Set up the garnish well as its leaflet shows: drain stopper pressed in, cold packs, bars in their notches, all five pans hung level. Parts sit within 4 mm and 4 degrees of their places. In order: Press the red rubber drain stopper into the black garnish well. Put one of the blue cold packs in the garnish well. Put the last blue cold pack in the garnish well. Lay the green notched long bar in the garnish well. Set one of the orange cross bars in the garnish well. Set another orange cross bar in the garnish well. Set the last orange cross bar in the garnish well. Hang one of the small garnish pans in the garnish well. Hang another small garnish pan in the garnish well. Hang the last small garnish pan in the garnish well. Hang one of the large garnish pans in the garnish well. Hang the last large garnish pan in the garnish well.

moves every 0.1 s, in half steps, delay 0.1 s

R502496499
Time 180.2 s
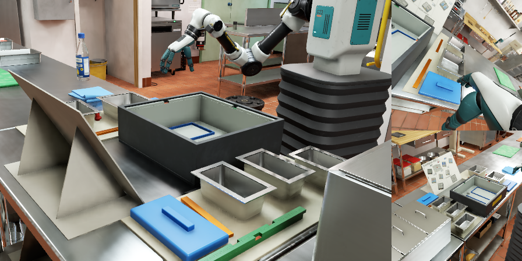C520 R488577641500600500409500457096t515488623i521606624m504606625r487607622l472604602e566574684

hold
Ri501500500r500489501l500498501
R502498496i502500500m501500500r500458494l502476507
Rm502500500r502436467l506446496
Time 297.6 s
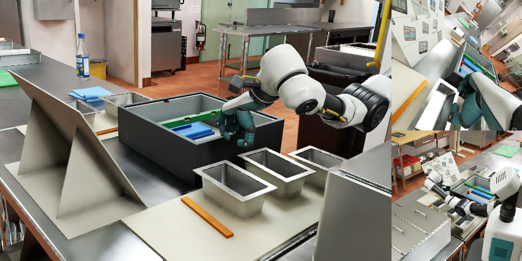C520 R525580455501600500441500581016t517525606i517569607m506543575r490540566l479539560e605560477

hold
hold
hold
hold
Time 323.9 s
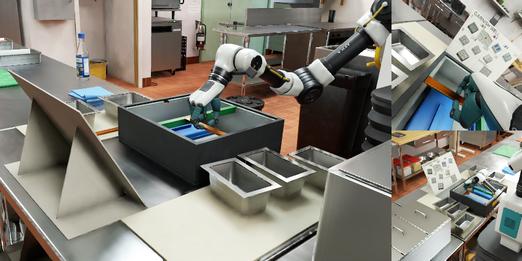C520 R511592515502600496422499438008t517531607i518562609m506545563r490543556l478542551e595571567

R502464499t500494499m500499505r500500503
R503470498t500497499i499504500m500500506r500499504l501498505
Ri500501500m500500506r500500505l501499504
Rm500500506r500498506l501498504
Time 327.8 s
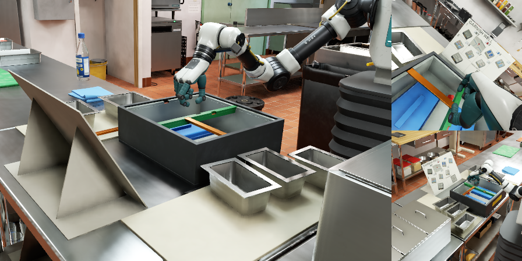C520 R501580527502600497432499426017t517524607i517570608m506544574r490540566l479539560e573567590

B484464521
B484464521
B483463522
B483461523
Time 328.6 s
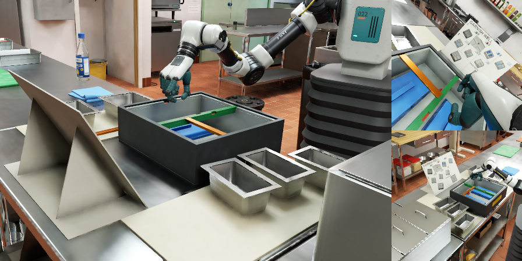C520 R490580537503600497443499418017t517524607i517570608m506544574r490540566l479539560e553567609

B482457525
B481457525
B480457526
B481457526
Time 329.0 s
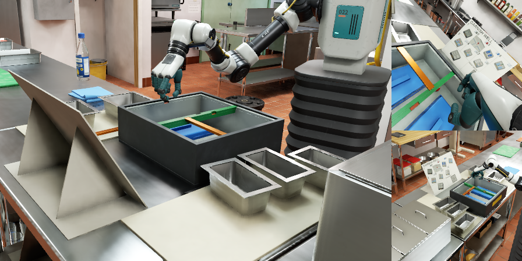C520 R484580541503600497449499414017t517524607i517570608m506544574r490540566l479539560e541567618

B481457525
B481455526
B481456526
B481457526
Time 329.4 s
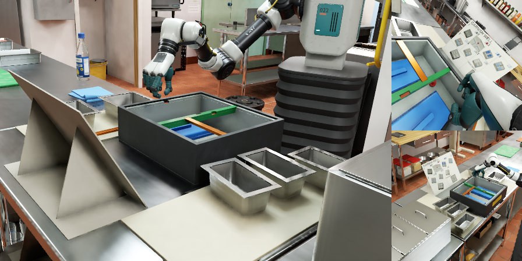C520 R477579546503600498456499410017t517524607i517570608m506544574r490540566l479539560e528567627

B481457526
B481457525
B481456525
B481457525
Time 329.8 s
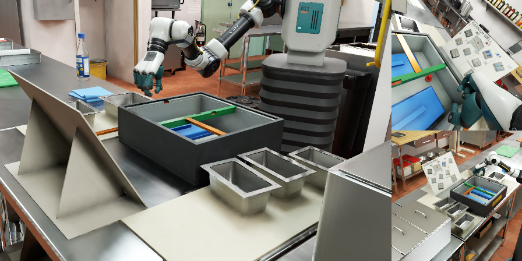C520 R470579550503600498463499407017t517524607i517570608m506544574r490540566l479539560e514567634

B481457526
B482459525
B482459524
B482460523
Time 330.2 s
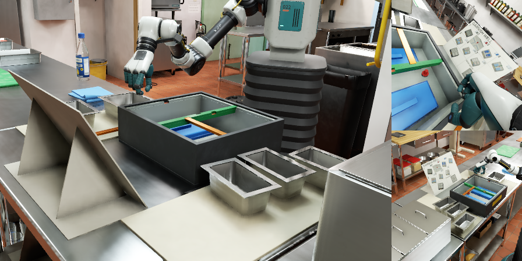C520 R462579553504600498471499404017t517524607i517570608m506544574r490540566l479539560e500567641

B483461523
B483462523
B483463522
B484464522
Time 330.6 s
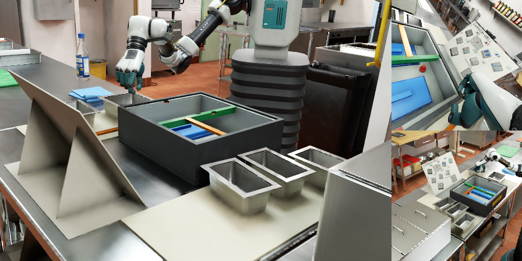C520 R455580555504600498477499403017t517524607i517570608m506544574r490540566l479539560e487567646

B484464522
B485466520
B485466519
B486468518
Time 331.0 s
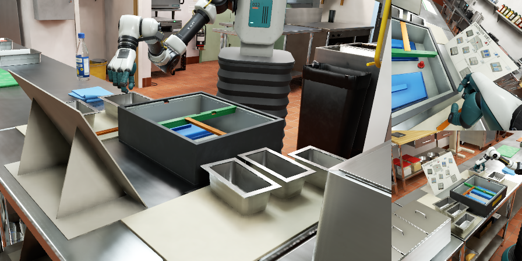C520 R449579557504600499484499401017t517524607i517570608m506544574r490540566l479539560e475567649

B487470518
B487472517
B488473516
B489474516
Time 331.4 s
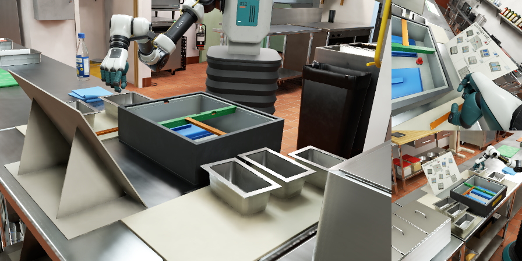C520 R443580558504600499489499401017t517524607i517570608m506544574r490540566l479539560e464567652

B489476514
B490478513
B491480512
B491481511
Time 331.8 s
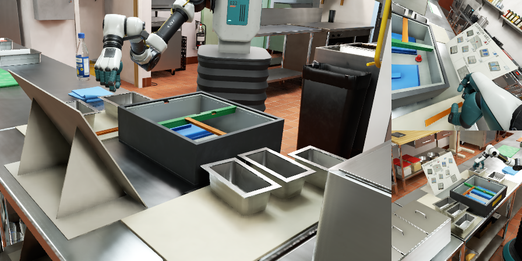C520 R439579559504600499493499400017t517524607i517570608m506544574r490540566l479539560e455567653

B492483510
B493485510
B494487508
B495488507
